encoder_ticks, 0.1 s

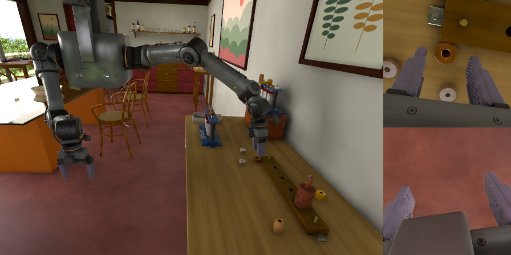R joints 21 -10 -40 84 21 -108 21, 461 42 783, 0 0 -100, 0 -100 0, 94. L joints 109 47 139 55 26 38 55, 369 814 861, 0 17 -99, 100 1 0, 52. Torso joints 374. Base. Camera 1138 466 1303, -92 4 -40, 3 100 4
2288,1937,1597,3008,2283,822,2281,94,3290,2580,3628,2672,2344,2481,2679,52,374,0,0,2048

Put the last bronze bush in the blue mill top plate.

2287,1938,1597,3008,2283,822,2281,94,3263,2583,3636,2659,2356,2473,2694,52,375,0,0,2048
